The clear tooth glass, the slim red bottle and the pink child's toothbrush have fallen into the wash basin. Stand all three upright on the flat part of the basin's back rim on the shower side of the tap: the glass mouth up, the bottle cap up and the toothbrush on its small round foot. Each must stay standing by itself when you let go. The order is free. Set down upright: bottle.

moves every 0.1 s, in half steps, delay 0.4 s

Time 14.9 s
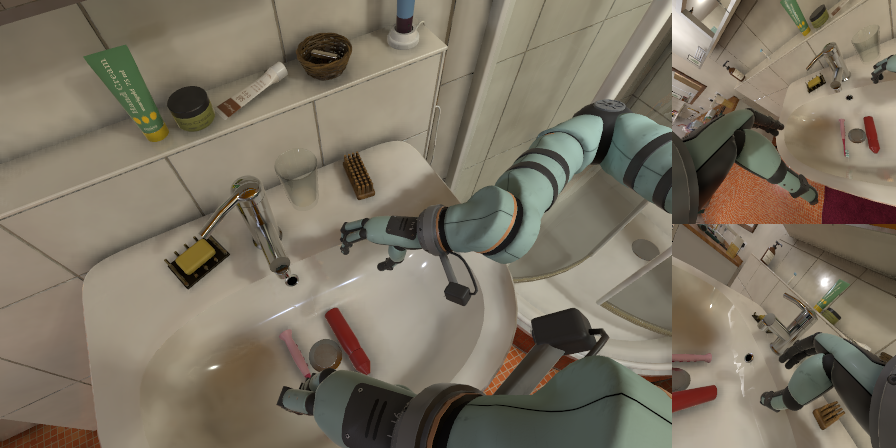C558 R498631314465594504413466535046t513510604i518569605m503569605e589611354 L495584256500600500594500467080t513510603i518411604m503410605e518522175

R490540455520470489500
R490538457519470488500
R491536464519470488500
R492534469520470489500
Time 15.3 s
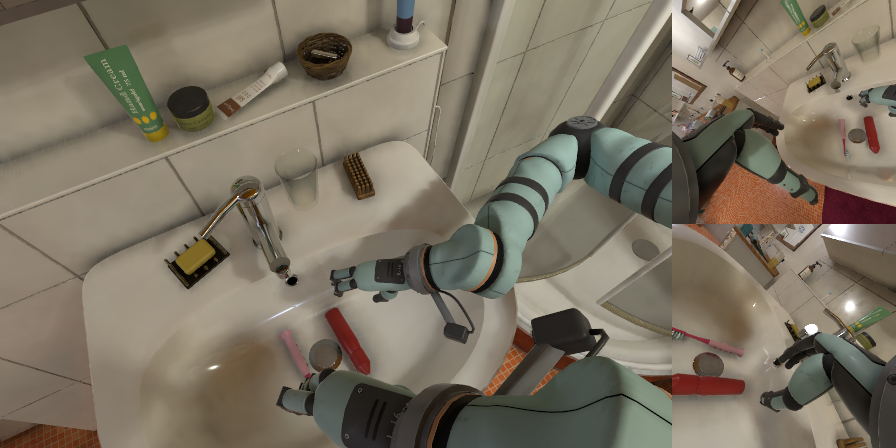C558 R495641303472595512405471510046t513510604i518569605m503569605e581615350 L495584256500600500594500467080t513510603i518411604m503410605e518521175

R494530473520470489500
R496526479520472489500
R497522486520472489500
R500518492519472488500
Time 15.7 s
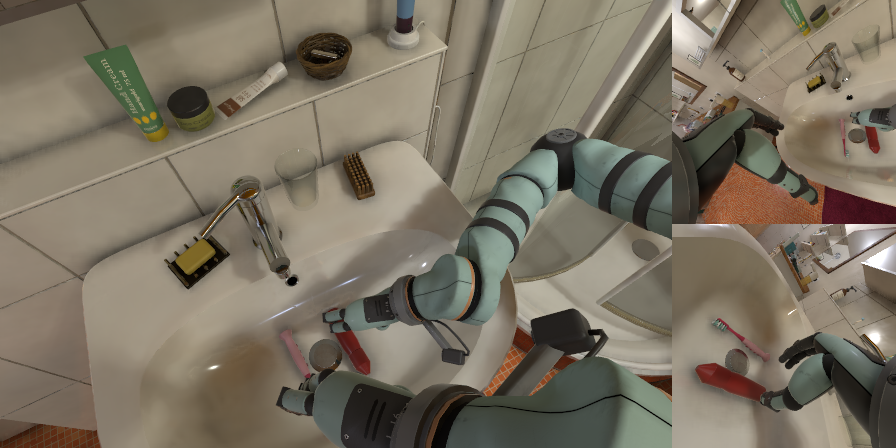C558 R492650295477595521403480484046t513510604i518569605m503569605e574617347 L495584256500600500594500467080t513510603i518411604m503410605e518521175

R503510497516476490500
R504504499513480493500
R503500500
R503498500
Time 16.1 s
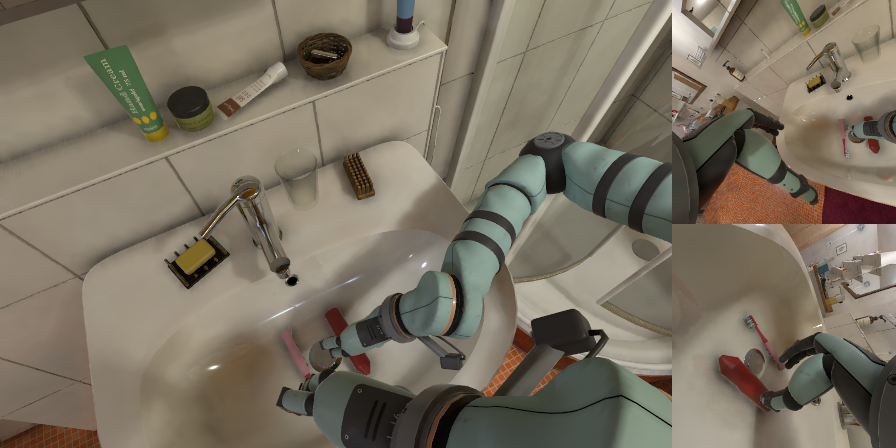C558 R491657292479593531408492461046t513510604i518569605m503569605e570616344 L495584256500600500594500467080t513510603i518411604m503410605e518521175

R503498500500500500500
R501496499
R500500500
R497514506
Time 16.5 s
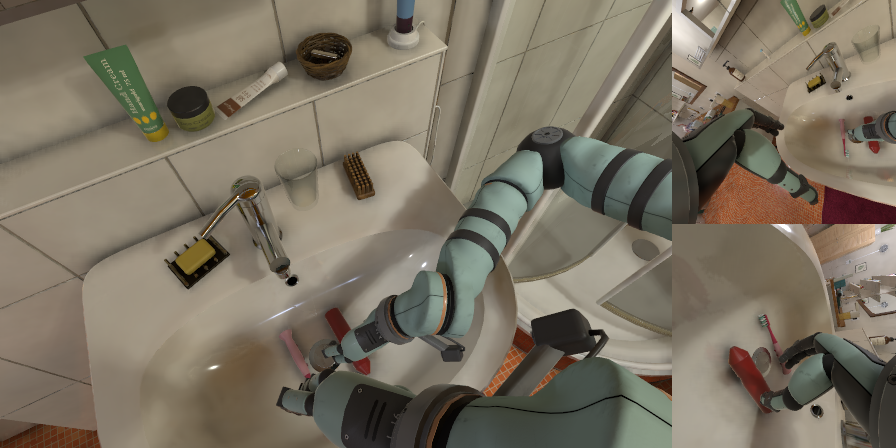C558 R491658292479591535413500450046t513510604i518569605m503569605e568613345 L495584256500600500594500467080t513510603i518411604m503410605e518521175

R493530513
R491540517
R491544517t500503500i500497500m500497500
R493536513i500498500m500499500
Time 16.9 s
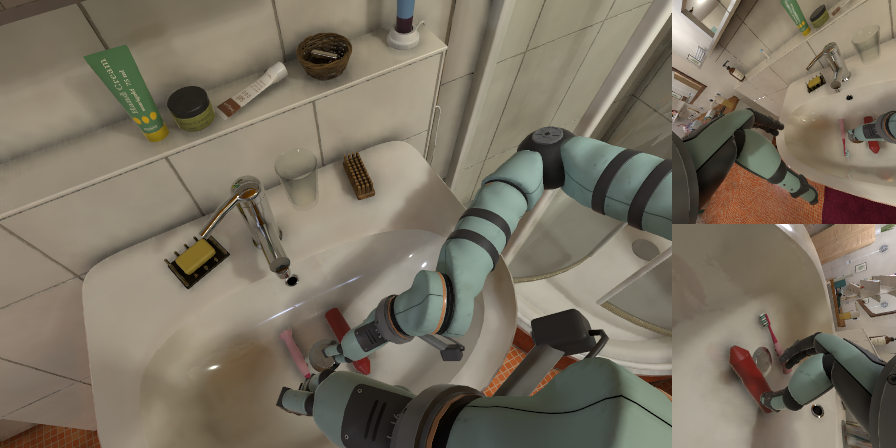C558 R491659292479591535413500450046t513510604i518569605m503569605e568613345 L495584256500600500594500467080t513510603i518411604m503410605e518521175

R496524510500500500500t500509500i500495500m500498500
R498510504t500501500i500499500
Rt500507499i500495499m500496499
R501496499t500498500i500499500m500498500
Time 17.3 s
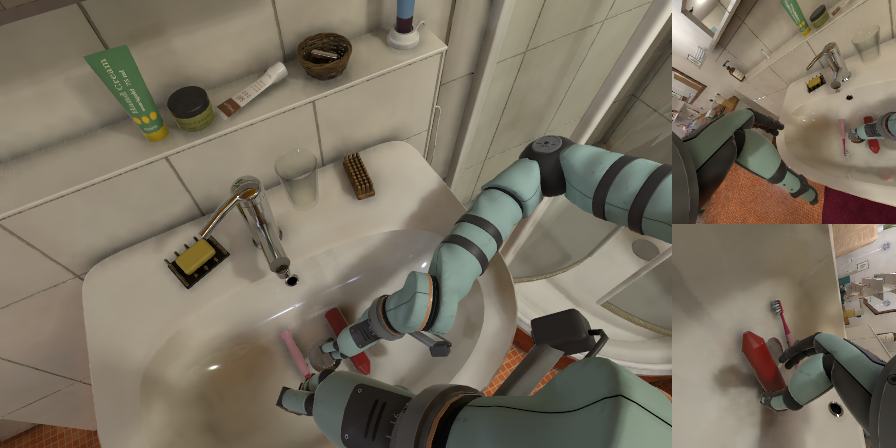C558 R489668296480591535413500450044t513511604i518568605m503568605e570617344 L495584256500600500594500467080t513510603i518411604m503410605e518521175

Rt500501500i500498500m500498500
Rt500503500i500496500m500496500
Rt500504500m500496500
Ri500495500m500496500
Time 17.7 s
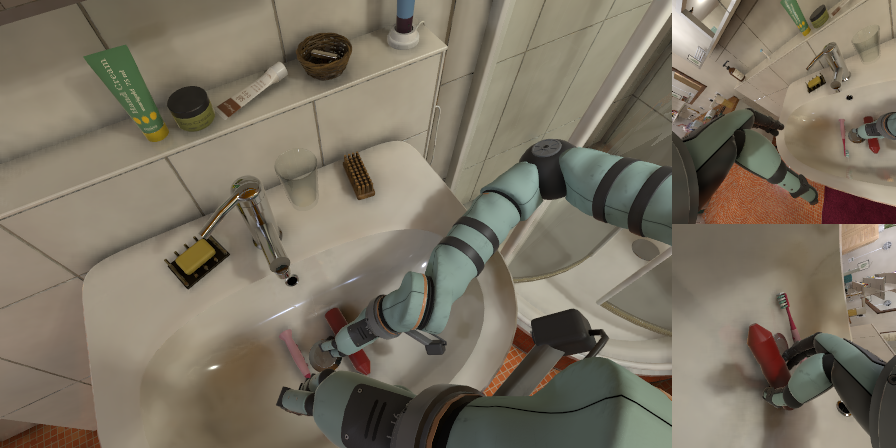C558 R489671297480591535413500450035t513517604i518564605m504565605e570618344 L495584256500600500594500467080t513510603i518411604m503410605e518521175

Rt500503500i500496500m500496500
Rt500498500i500501500m500496500
Rm500496500
Rt500506499i500496499m500499500
Rt501514497i500491498m500499499
